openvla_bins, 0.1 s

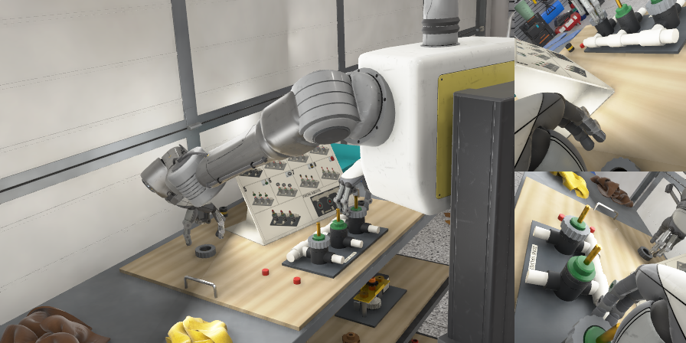R 294 110 1729, 7 95 30, -92 18 -34, 52, tips 13 17 134, 26 85 135, 7 85 135, -11 46 60. L -152 190 1680, 7 95 30, -88 21 -44, 77, tips 11 -4 134, 26 -97 136, 6 -97 135, -11 -43 71. Base. Camera 741, -7 -95 -30

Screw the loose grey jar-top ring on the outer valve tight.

128 128 128 128 128 128 93 127 116 131 129 135 129 129 133 130 128 128 128 128 128 128 128 128 128 190 128 128 128 128 128 128 128 128 128 128 128 128 128 128 128
